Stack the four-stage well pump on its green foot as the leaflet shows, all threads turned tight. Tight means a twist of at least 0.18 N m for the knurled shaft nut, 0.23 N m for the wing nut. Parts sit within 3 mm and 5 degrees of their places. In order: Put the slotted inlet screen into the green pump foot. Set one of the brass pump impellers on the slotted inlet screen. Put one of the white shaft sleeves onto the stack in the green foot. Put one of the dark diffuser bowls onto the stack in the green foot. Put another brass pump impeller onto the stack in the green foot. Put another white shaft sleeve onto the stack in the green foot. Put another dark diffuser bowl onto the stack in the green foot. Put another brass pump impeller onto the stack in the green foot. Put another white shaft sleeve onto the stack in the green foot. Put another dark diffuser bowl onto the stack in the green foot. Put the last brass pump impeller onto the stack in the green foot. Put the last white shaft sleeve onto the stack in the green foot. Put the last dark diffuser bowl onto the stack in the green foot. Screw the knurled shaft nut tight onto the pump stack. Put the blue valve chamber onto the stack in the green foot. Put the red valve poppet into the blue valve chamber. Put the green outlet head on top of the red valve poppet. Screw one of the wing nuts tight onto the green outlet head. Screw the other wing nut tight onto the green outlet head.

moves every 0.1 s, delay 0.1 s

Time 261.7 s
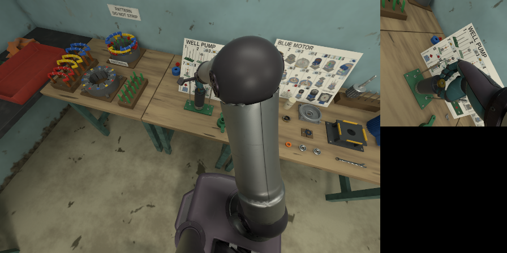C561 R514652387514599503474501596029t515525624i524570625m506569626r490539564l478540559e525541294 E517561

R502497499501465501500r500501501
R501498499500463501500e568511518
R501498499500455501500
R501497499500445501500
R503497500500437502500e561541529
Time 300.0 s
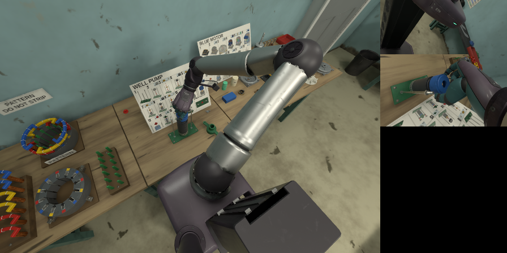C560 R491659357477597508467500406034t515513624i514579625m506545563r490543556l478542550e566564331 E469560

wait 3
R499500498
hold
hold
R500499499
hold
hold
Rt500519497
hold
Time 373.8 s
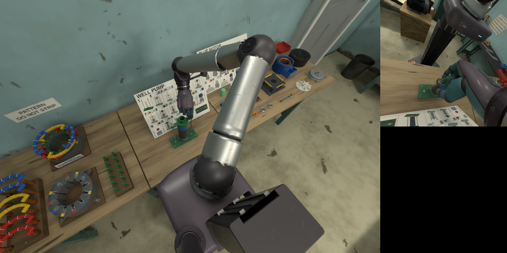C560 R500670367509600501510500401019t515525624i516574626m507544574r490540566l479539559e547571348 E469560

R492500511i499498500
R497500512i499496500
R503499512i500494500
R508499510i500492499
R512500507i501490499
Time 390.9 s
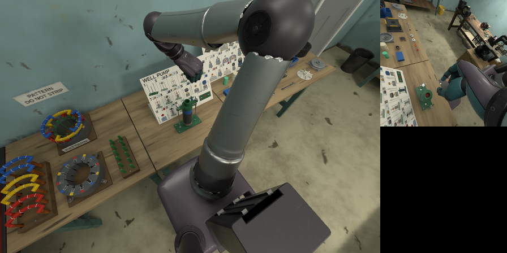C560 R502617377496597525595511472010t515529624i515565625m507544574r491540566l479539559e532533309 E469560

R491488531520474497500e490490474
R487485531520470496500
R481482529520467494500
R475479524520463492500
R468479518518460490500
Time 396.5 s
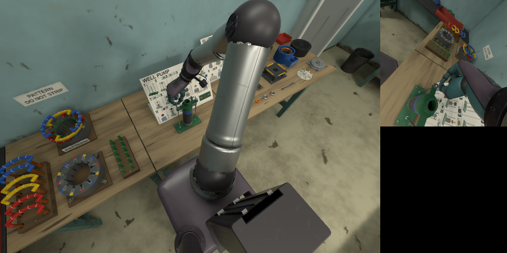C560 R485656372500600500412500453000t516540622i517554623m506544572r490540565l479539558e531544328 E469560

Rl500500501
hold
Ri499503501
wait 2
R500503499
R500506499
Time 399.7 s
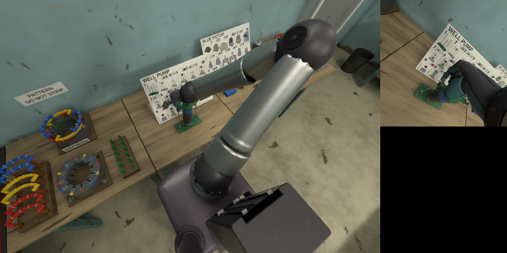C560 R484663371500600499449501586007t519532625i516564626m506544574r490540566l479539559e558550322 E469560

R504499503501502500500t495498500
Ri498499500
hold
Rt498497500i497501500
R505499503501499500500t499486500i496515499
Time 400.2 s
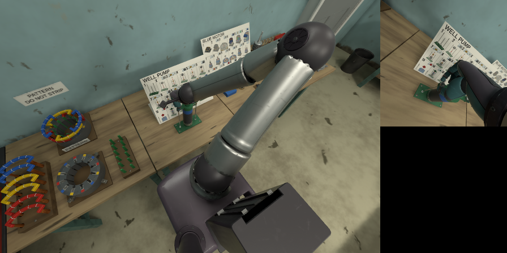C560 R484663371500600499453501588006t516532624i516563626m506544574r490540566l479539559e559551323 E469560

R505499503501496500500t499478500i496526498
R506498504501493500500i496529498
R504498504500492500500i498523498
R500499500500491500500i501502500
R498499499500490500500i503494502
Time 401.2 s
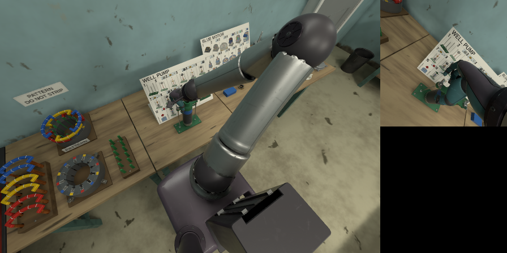C560 R485663372501600499436501577040t515509624i515585625m506544574r490540566l479539559e553545319 E469560

R500495500500489500500
R499491500501488501500
R500485500501484501500
R502483498500481501500
R504475497499481500500
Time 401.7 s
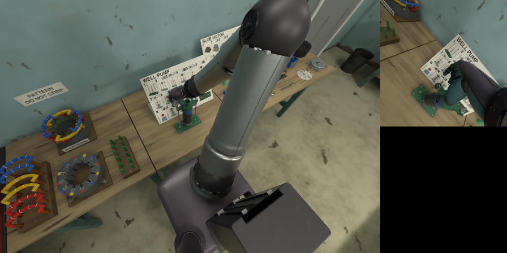C560 R485661372500600500425500566040t515509624i515584625m506544574r490540566l479539559e534536314 E469560

R507468494499482499500
R518464484500484499500
R530465473500485500500
R535470468499486500500
R533476470499488500500
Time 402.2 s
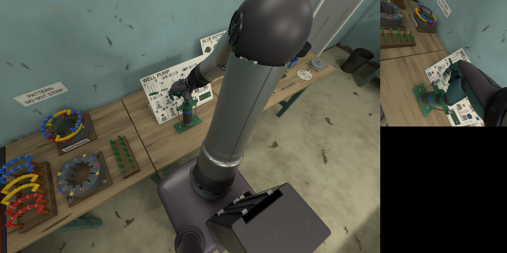C560 R490647367501600501408500540040t515509624i515584625m506544574r490540566l479539559e527530301 E469560

R521485481
R510493491
hold
R501500499
hold
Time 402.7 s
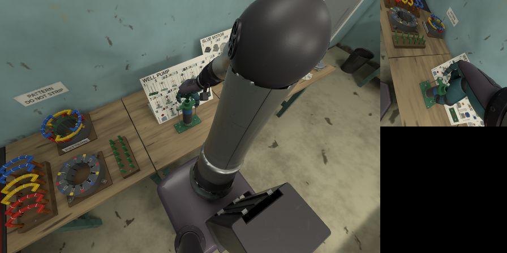C560 R498640360501600500405501530040t515509624i515584625m506544574r490540566l479539559e525528292 E469560

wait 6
R500500501
hold
hold
hold
hold
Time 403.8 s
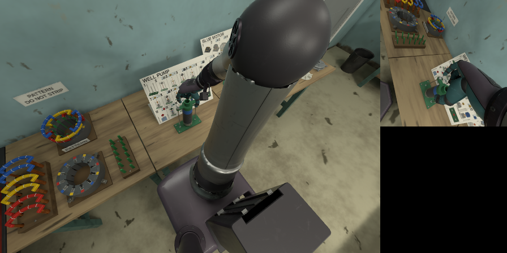C560 R498641360501600500405501531040t515509624i515584625m506544574r490540566l479539559e525528292 E469560

hold
hold
hold
hold
hold
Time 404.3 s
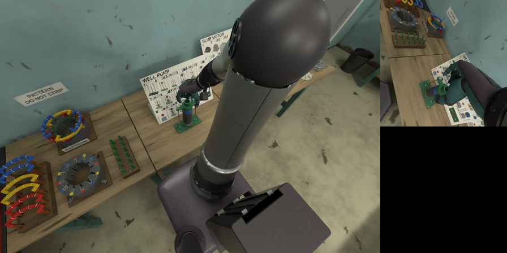C560 R498641360501600500405501531040t515509624i515584625m506544574r490540566l479539559e525528292 E469560

hold
hold
hold
hold
hold
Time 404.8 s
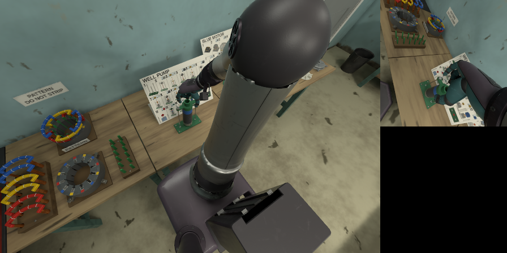C560 R498641360501600500405501531040t515509624i515584625m506544574r490540566l479539559e525528292 E469560

done
